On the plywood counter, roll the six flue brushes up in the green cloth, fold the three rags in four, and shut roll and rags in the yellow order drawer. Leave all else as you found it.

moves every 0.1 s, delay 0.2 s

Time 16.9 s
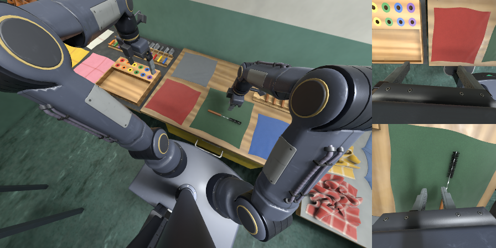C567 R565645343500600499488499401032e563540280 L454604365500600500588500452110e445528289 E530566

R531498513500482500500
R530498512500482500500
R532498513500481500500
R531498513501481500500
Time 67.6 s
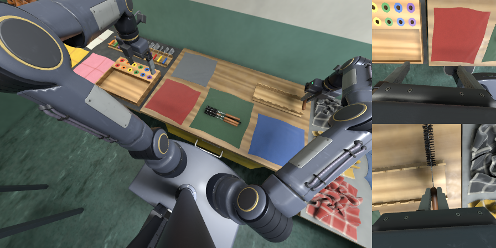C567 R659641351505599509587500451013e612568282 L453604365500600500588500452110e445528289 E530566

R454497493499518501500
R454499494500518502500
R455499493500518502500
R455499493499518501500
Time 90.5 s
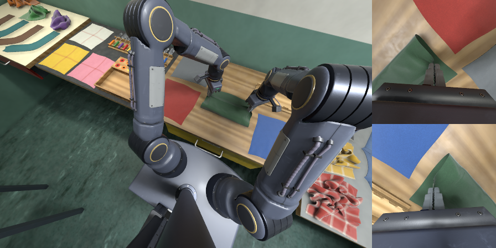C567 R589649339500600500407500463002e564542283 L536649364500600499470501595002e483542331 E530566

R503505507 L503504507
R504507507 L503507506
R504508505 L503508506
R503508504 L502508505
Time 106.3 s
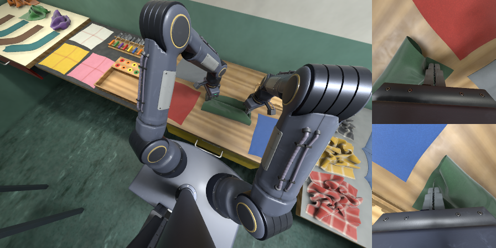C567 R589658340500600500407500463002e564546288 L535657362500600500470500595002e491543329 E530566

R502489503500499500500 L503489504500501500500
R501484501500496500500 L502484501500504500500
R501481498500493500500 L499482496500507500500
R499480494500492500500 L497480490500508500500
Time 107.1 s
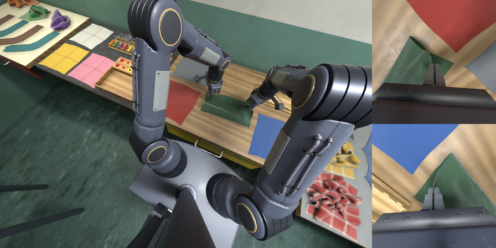C567 R590647339500600500414500450002e565540280 L535646360500600500484500599002e485538324 E530566

R494490483500481500500 L493490481500516500500
R493490482500481500500 L493490480500516500500
R494491482500482500500 L493491479500516500500
R494492482499482500500 L493492479499516500500
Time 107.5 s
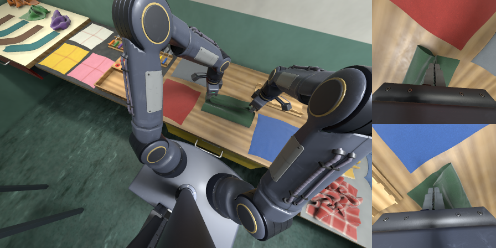C567 R588643333500600500429500429002e567536273 L533642353500600500506500600002e480535320 E530566

R494493482499482500500 L493493480499516500500
R493495481500482500500 L492495480500516500500
R492497480500482500500 L492497479500516500500
R492499478500481500500 L492499477500515500500
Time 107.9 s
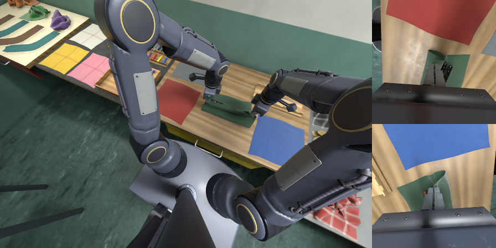C567 R585640326500600500450500413002e569532266 L530639345500600500529500596002e474532316 E530566

R492501478500481500500 L492501477500515500500
R492504477500482500500 L492503477500516500500
R491505477500482500500 L491505477500516500500
R491506477500482500500 L491506477500515500500
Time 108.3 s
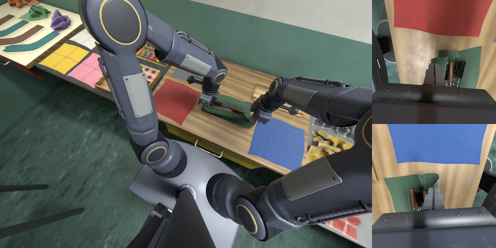C567 R582640317500600500476500403002e572529258 L527639336500600500550500587002e470531313 E530566

R491506478500482500500 L491506477500515500500
R491507478499482500500 L492507478500516500500
R491508478499482500500 L492508478500516500500
R492510479500484501500 L492511479499514500500
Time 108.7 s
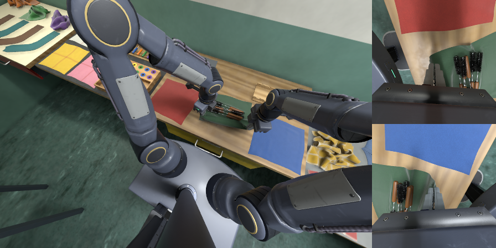C567 R579643308500600500502500400002e574528253 L523642327500600500569500573002e468530311 E530566

R493512480500486501500 L493512480500512500500
R493515482500488500500 L493515481500510500500
R493517483500489500500 L493517483500509500500
R494517485500490500500 L494517485500508500500e511503508
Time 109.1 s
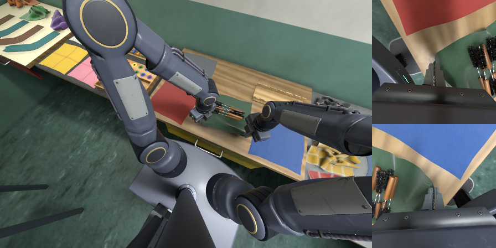C567 R576648300500600500524500403002e575528251 L520647318500600500582500558002e470530311 E530566

R495515486500491500500 L495515486500507500500
R495512489500493500500 L496512488500506500500
R496511490500494500500 L496511490500505500500
R497508492500495500500 L497508493500504500500
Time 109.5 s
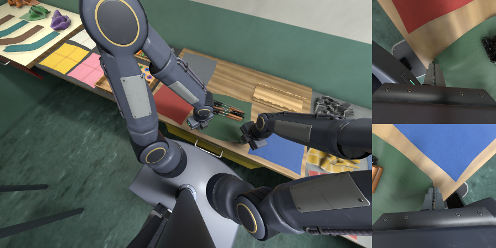C567 R573655294500600500538500407002e575529254 L518654312500600500587500549002e475531314 E530566

R498505494500496500500 L498506495
L499503497500501500500
hold
hold
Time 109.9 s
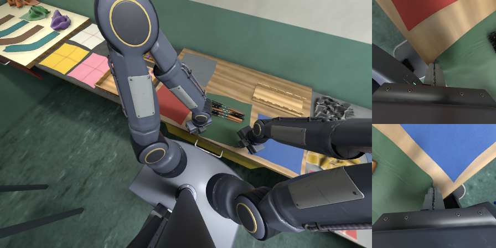C567 R572658291500600500544500410002e575529256 L517657310500600500590500544002e478532314 E530566

L499499499
hold
hold
hold
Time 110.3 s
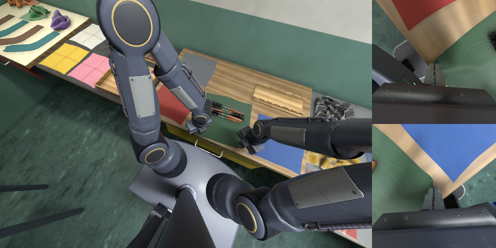C567 R572658291500600500544500410002e575529256 L517657310500600500590500544002e477531314 E530566

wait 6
R499500499500500500525 L500500499500500500525
hold
hold
hold
hold
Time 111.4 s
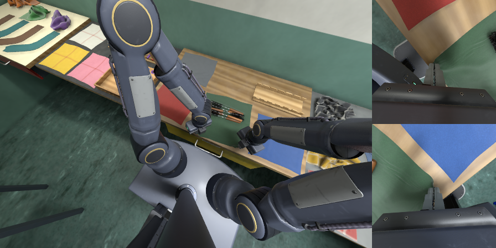C567 R572658291500600500544500410005e575529256 L517657310500600500590500544011e478532314 E530566

hold
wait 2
R500494500 L500494500
R501488501 L500487502
R502480504 L500480505
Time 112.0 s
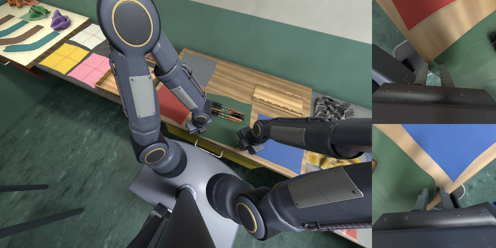C567 R572658291500600499544500410027e575529255 L517657310500600500590500544027e477531314 E530566

R503476507501499500500 L501477508500501500500
R505480513501493500500 L502480513500507500500
R507487516500487500500 L504487517500512500500
R509493521499484500500 L505493522500515500500
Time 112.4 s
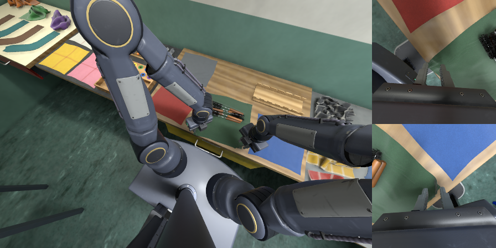C567 R573649294500600500545501411027e577527248 L518649313500600500590500543027e468530311 E530566

R510495523500482499500 L506495524500517500500
R511496525500481499500 L507496526500518500500
R511496525500481500500 L507496526500518500500
R511497525500482500500 L507497526501517500500
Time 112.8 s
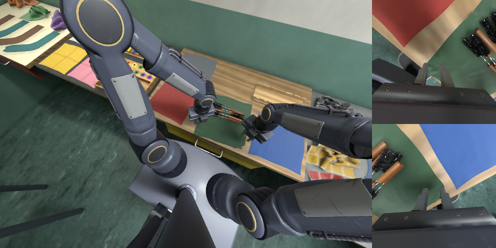C567 R577647303500600500565500424027e579529252 L520646322500600500598500521027e467531314 E530566

R511497525501482500500 L507497526501517500500
R510497525501482500500 L508496526500517500500
R511496525500482500500 L507496526500517500500
R511496525500482500500 L507497526500517500500
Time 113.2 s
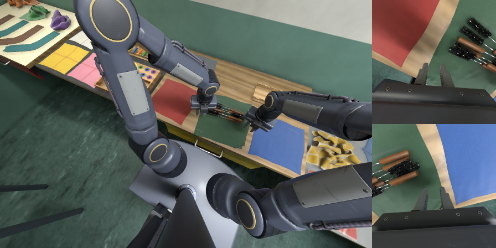C567 R582645314500600500583500444027e582532259 L523645333500600500600500496027e468533319 E530566

R510497525500482500500 L507497526501517500500
R510498525501482500500 L508497526501518500500
R510499525501482500500 L508498525500518500500
R510500523500482500500 L508500523500518500500
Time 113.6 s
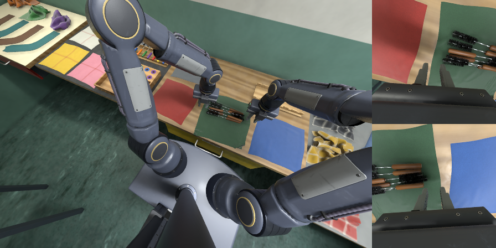C567 R586644325500600500595500468027e585536265 L526644345500600500596500471027e469536324 E530566

R509501522500482500500 L508502521500518499500e502512517
R508502521500482500500 L508503519500518499500
R508503520500482500500 L508504519500518500500
R508504521501482500500 L508504519501518500500
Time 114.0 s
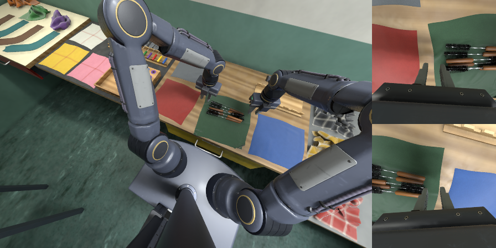C567 R590645335500600500600500494027e588541272 L529644355500600500585500447027e470541331 E530566

R508505521501482500500 L508504519501518500500
R507505520501482499500 L508504518501518500500
R507505519500482499500 L508505517500518500500
R506506516500483500500 L507506515500516500500
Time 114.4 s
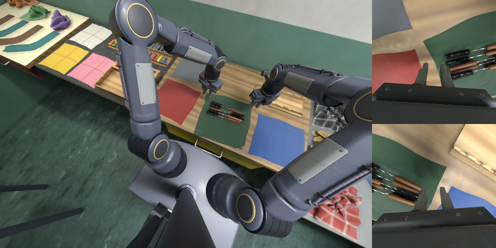C567 R594647344500600500598500521027e591546278 L533646363500600500568500427027e473546336 E530566

R505508513500486500500 L506508512500514500500
R504514509501492500500 L504514508500509500500
R502518506501497500500 L502518505
R501517502 L501516502
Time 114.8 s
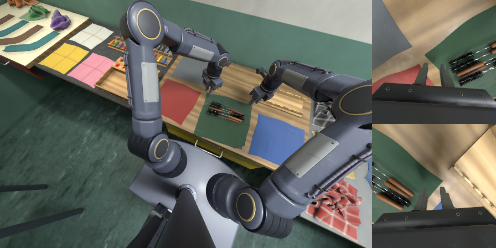C567 R596650350500600499591500542027e593552283 L536649369500600500550500413027e475551341 E530566

R500511500 L501511500
R499505499 L500505499
hold
hold
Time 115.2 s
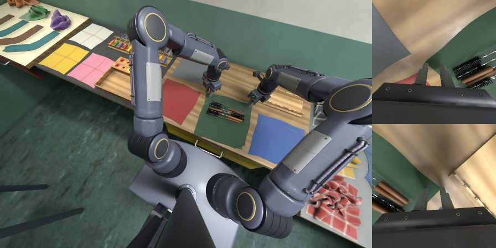C567 R596656352500600500590500543027e594555286 L536656370500600500549500413027e477553343 E530566

R500499499
hold
R500500499 L500501500
R500502500 L500502501
R500504500 L501504502
R500505500 L501504502
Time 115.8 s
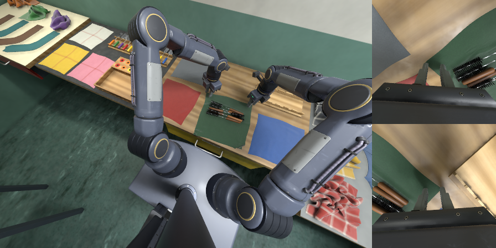C567 R596657352500600500590500543027e594555286 L536656371500600500549500413027e477554344 E530566

R500505499 L500505501
R500504499 L500504500
R499503499 L500503500
R499502499 L500502499
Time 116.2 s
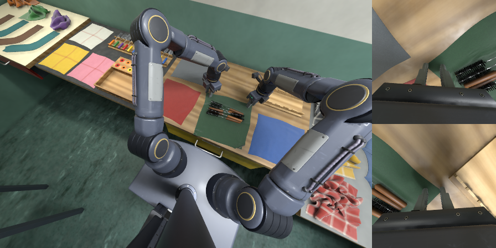C567 R596659352500600500590500543027e594556287 L537659371500600500549500413027e478555345 E530566

hold
hold
R498502498500500500497 L500500498500500500497
R497502498 L501500497
R496502497 L502500496
